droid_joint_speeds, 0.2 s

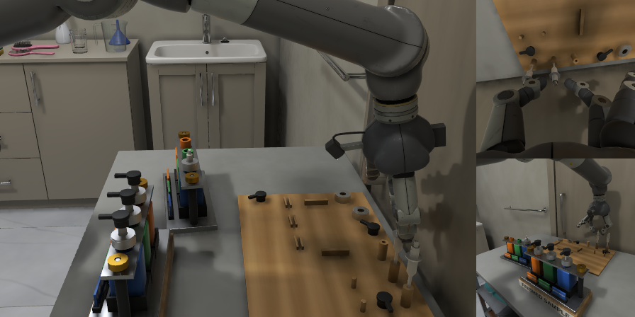R joints -14 65 -8 42 -10 72 -109, 852 162 130, 18 7 -98, -10 99 6, 33, tips 0 -29 176, 30 124 157, 0 27 178, -30 125 157. Torso joints 832. Camera 748 -539 537, -20 89 -42, 98 22 0

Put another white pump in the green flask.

[-0.01, -0.01, 0.01, 0.10, 0.04, -0.16, 0.09, 0.83, 0.000, 0.021, 0.000, 0.000, 0.000, 0.000, 0.000, -0.017, 0.000, 0.000, 0.000, 0.000, 0.000]
